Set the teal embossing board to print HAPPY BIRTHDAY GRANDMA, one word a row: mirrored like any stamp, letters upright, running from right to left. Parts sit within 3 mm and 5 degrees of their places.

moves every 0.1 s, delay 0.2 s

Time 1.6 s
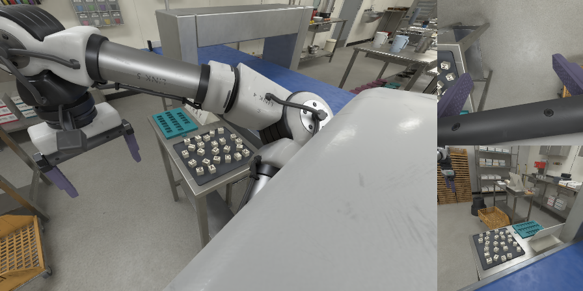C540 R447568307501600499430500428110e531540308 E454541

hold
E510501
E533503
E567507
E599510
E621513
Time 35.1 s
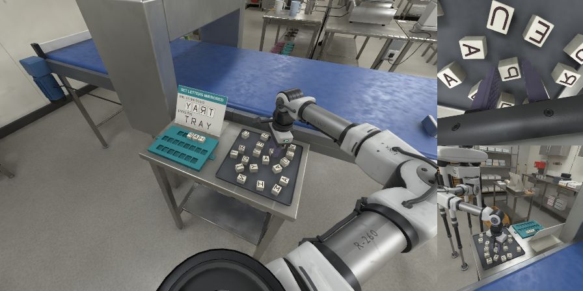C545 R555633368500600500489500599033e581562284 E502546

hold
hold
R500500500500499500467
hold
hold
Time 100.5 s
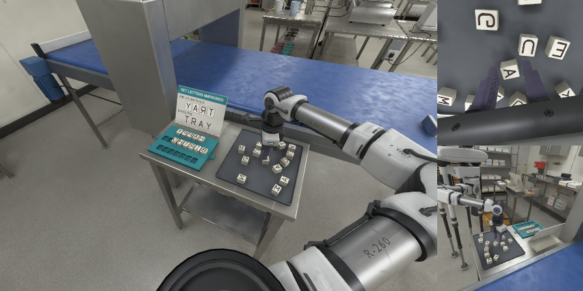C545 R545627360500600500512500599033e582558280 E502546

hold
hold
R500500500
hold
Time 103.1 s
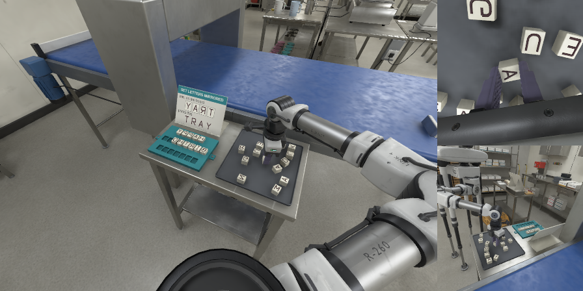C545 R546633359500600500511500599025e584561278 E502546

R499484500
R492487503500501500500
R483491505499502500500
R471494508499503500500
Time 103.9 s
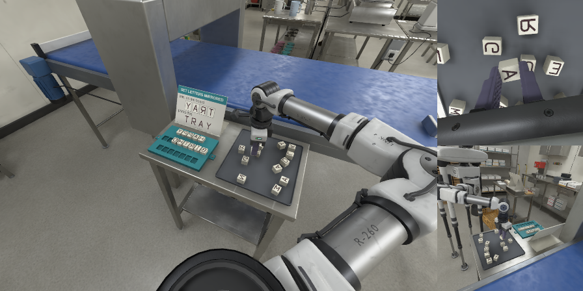C545 R532624363500600500517500599025e579557286 E502546

R436497519500506501500
R437498519501506501500
R437498518501507501500
R436498518500507500500
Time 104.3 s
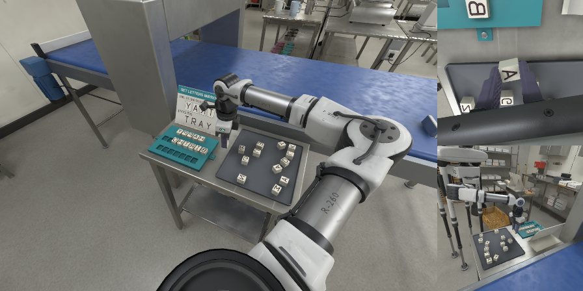C545 R505622372500600499526501597025e567556304 E502546

R436499518500506500500
R437500518501506501500
R438501518501506501500
R445502516500505500500
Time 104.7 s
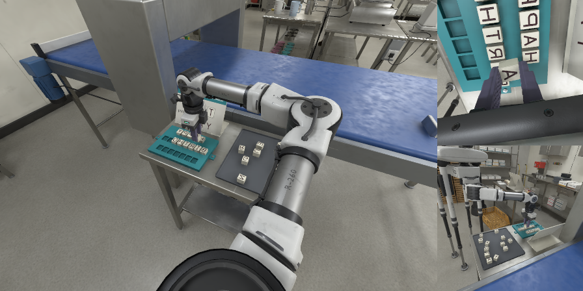C545 R477622380500600499535500594025e547556320 E502546

R454503513500504500500
R467503510501504501500
R478504507
R489508504
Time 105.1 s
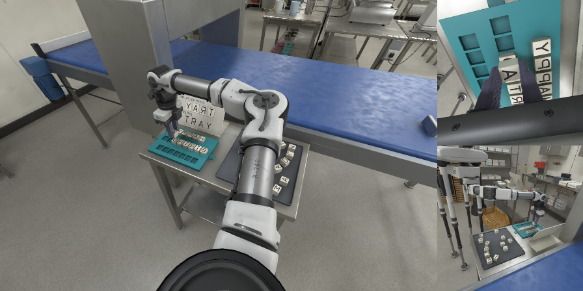C545 R455623386500600499542501591025e526558330 E502546

R497512501500500500500
R501509500
hold
hold
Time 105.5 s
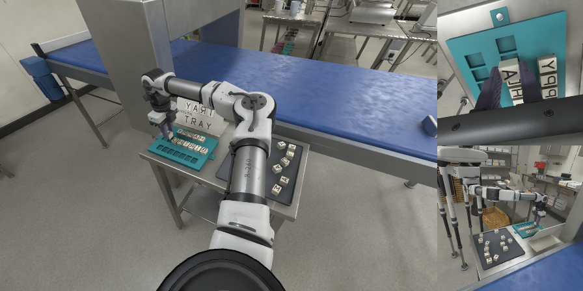C545 R451627388500600500543500590025e521560332 E502546

R500504500
R500509501500501500500
R500510500
R500508500
R500507500
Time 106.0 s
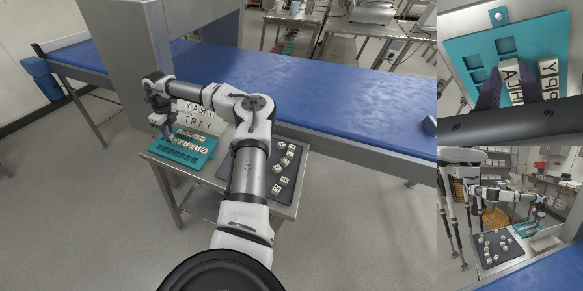C545 R451629388500600500544500590025e521561332 E502546

R500506500
R500505500
R500504500
hold
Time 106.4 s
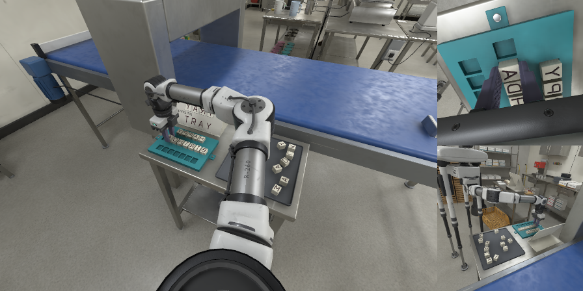C545 R451632388500600500544500590025e521563332 E502546

hold
R500500500500500500510
hold
hold
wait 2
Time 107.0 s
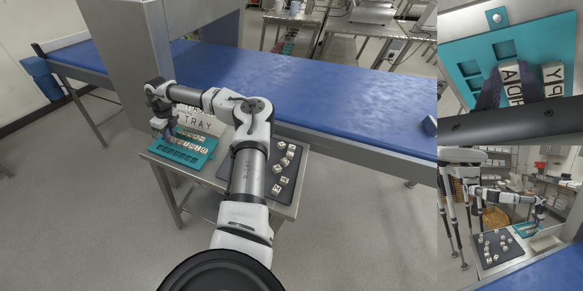C545 R451633388500600500544500590025e521563332 E502546

hold
R500499500
R500493500
R501487500500501500500
R507487499500506500500
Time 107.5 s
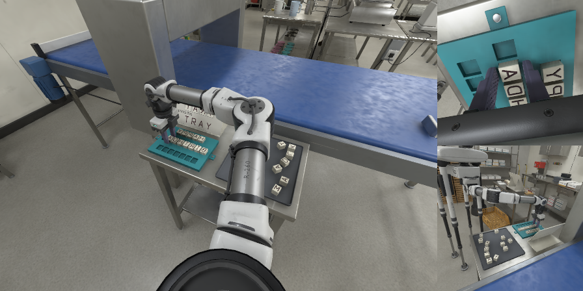C545 R451632388500600500544500590035e521563332 E502546

R514492499500513500500
R524494499499523500500
R534494498499532500500
R544495497500541500500
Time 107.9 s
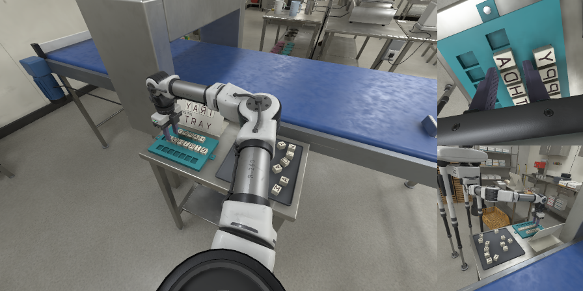C545 R455628387500600500556500583035e523560331 E502546

R550496497500548500500
R553496497500551500500
R553497496499551500500
R553498496499551500500
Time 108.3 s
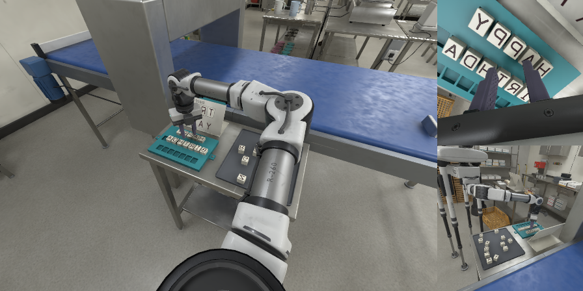C545 R475626386500600500595500533035e537556325 E502546

R553499496500551500500
R553498497500551500500
R554499496500551501500
R553499497500551501500
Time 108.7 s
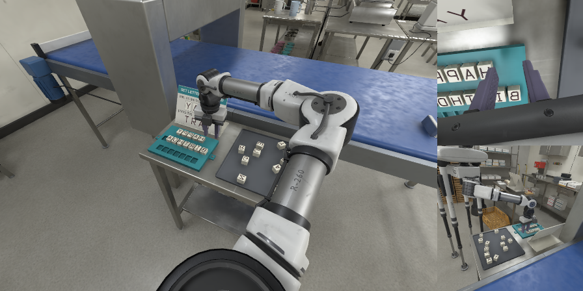C545 R498625384500600500591500458035e551551316 E502546

R553500496499551500500
R553500497499551500500
R553500497500551500500
R554501496500551500500e519503480
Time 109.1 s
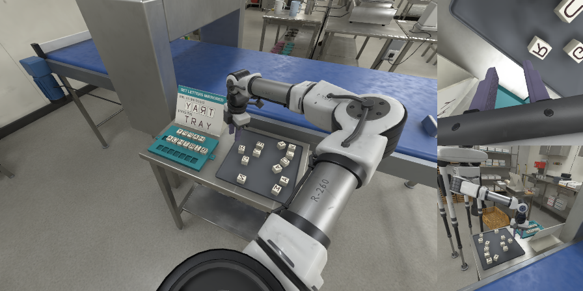C545 R521624382500600500536500407035e561546306 E502546

R554501496500551500500e520510481
R553503497500551501500
R552503497500550500500
R546503497500544500500
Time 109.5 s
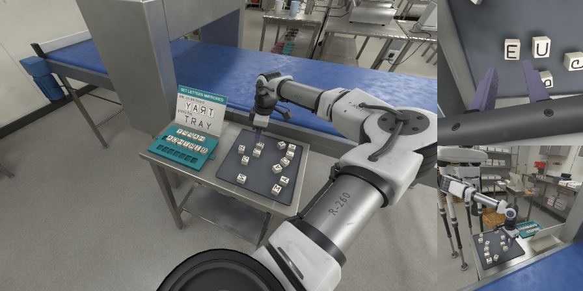C545 R544625380500600500461500408035e569547297 E502546

R538504497500536500500
R528505498500527500500
R519505499500518500500
R510503499500509500500
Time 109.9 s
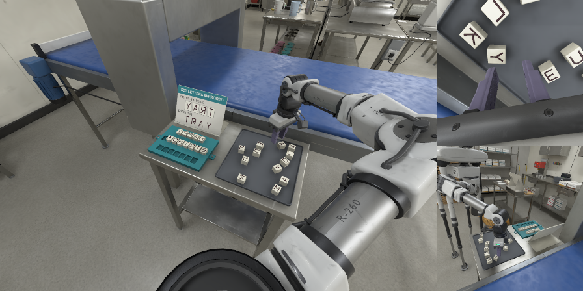C545 R562627379500600500415500447035e572546292 E502546

R503501500
hold
hold
R501503499500504500500
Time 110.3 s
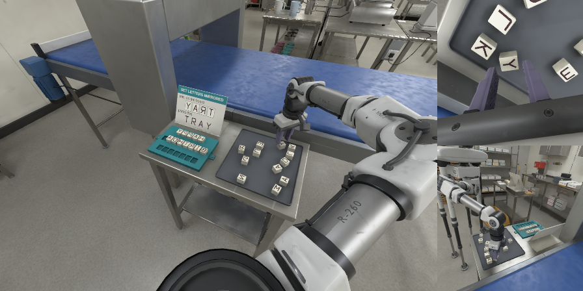C545 R566628379500600500409500458035e573547292 E502546

R501507497500507500500
R501509498500505500500
R500509500
R500508500
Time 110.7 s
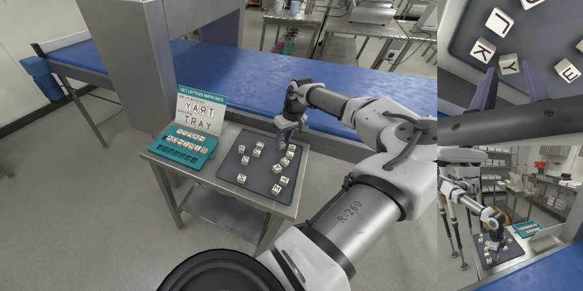C545 R566629378500600500407500464035e573547291 E502546

R500507500
R500505500
R500503500
hold
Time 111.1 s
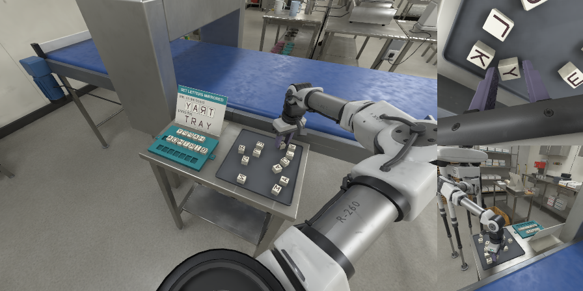C545 R566633378500600500407500464035e573548292 E502546

hold
hold
R500500500500500500465
hold
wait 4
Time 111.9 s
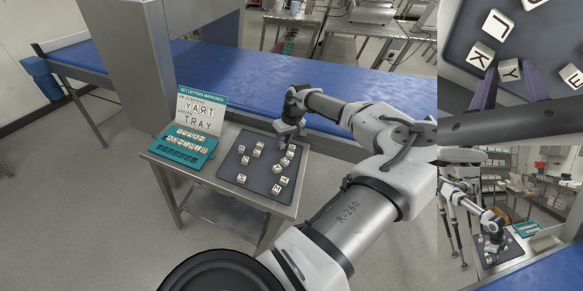C545 R566633378500600500407500464035e573549292 E502546

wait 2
R500497500
R499492500
R499487500
R500484500
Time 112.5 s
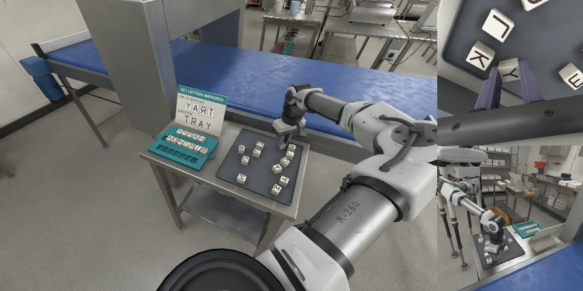C545 R566633378500600500407500464025e573549292 E502546

R497485500500496500500
R490490501500490500500
R479494502500482500500
R469496503500472500500
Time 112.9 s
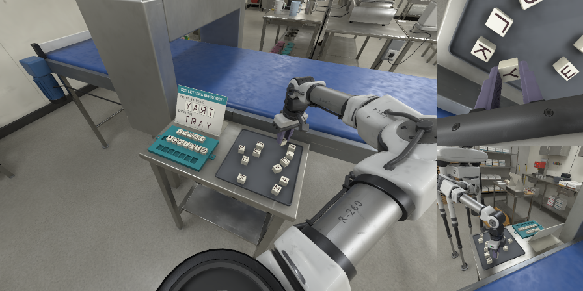C545 R566627378500600500408500462025e573546291 E502546

R460496504500463499500
R450496505500455499500
R444496505499450500500
R443496505500448500500
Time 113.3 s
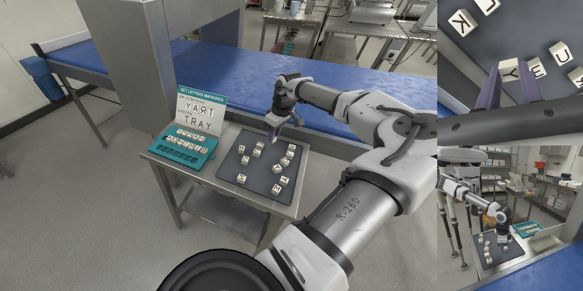C545 R553624379500600500429500429025e571545293 E502546

R444497505500448500500
R444498505500448500500
R443498505500448500500
R444498505501448500500
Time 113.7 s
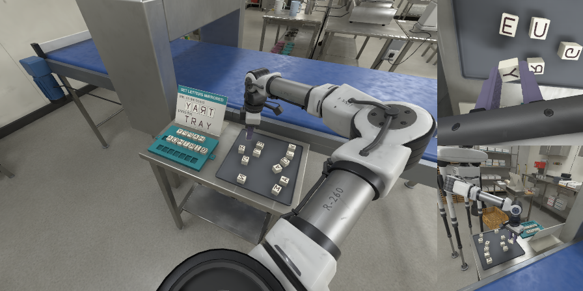C545 R529623382500600500498500400025e565547302 E502546

R444499505501448500500
R444499505500449500500
R444499506501449499500
R444500505501448499500
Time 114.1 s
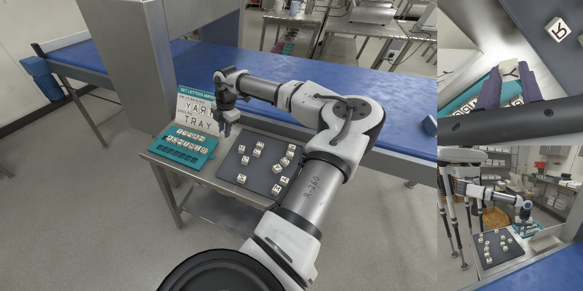C545 R505622384500600500570500428025e556550312 E502546

R444499506501448500500
R444499506500448500500
R444501505500448500500
R444501505501448500500
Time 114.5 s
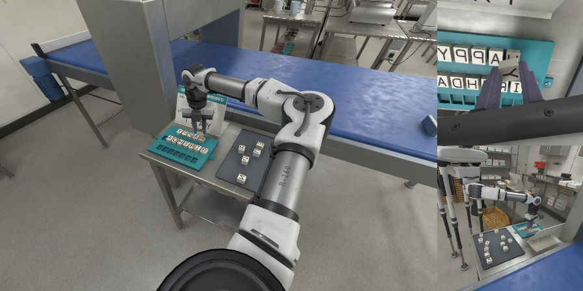C545 R481622387500600500600500497025e542554322 E502546

R448502505501452500500
R455502504501458500500
R465503503501467500500
R475503502501477500500
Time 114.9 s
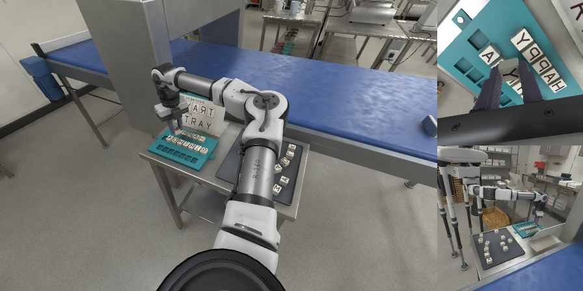C545 R457622390500600500574500567025e524559331 E502546

R485506501500486500500
R494510501
R499510501
R501505500
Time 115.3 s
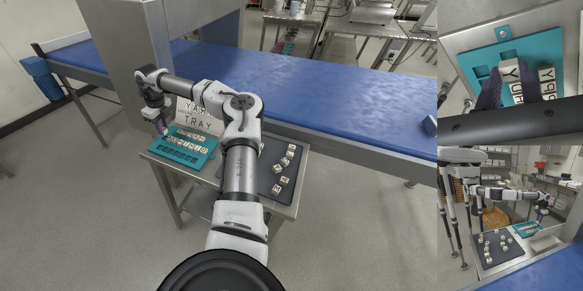C545 R445624391500600500545500590025e514561333 E502546

R501501500
hold
hold
R500505500
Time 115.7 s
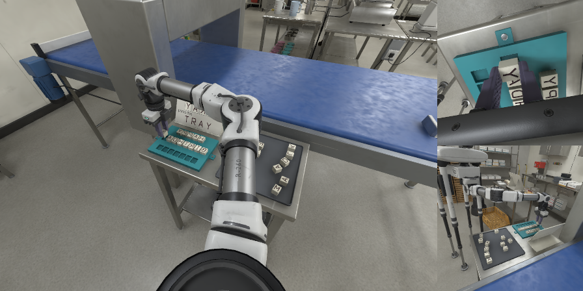C545 R445627391500600500544500590025e514563333 E502546

R501509500499500499500
R501510500
R500509500
R500508499
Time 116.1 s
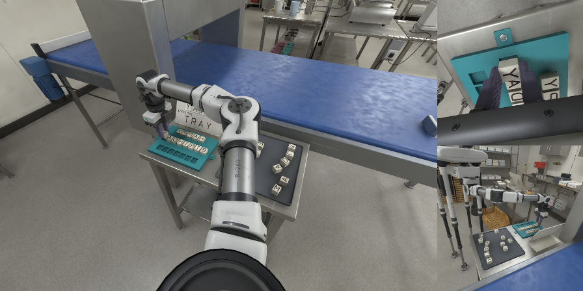C545 R445629391501600499544500590025e513564334 E502546

R500506499
R500505500
R500504500
hold
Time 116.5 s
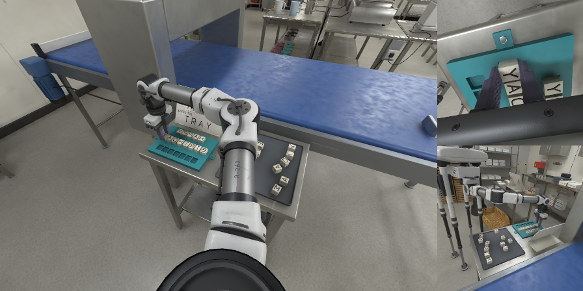C545 R445632391501600499544500590025e513565334 E502546

hold
R500501500500500500510
R500501500500500500508
hold
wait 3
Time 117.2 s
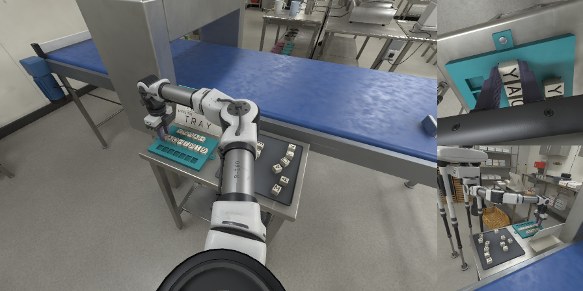C545 R445633391501600499544500590029e513566334 E502546

R500498500
R500492500
R501486500
R506487498500506500500
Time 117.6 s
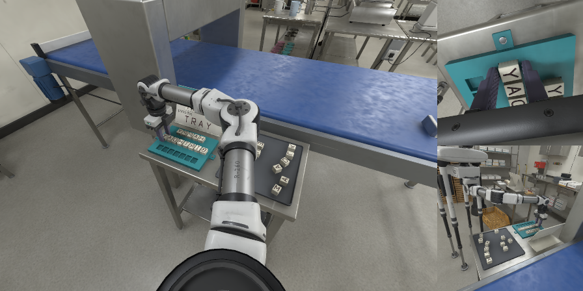C545 R445633391501600499544500590033e513566334 E502546

R513491495500514500500
R522493492500523500500
R530494489500532500500
R538495485500542500500
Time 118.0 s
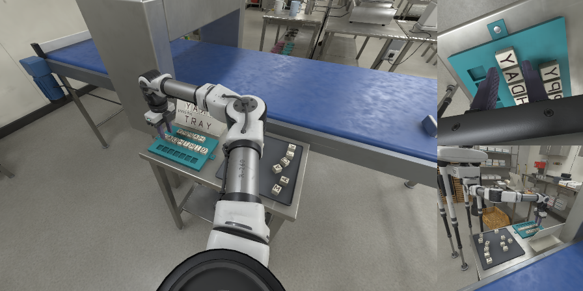C545 R449628389501600499556500583033e517563333 E502546

R545496483500548500500
R548497482500551500500
R548497481500552501500e545490477
R548498481500552501500
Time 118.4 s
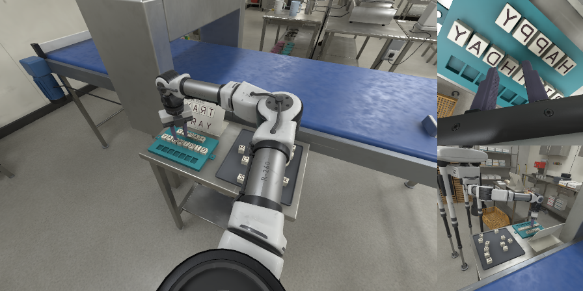C545 R466625383501600500594499533033e533558328 E502546

R548499482499552500500
R547499482499552500500
R547500482499552500500
R548500481500552500500
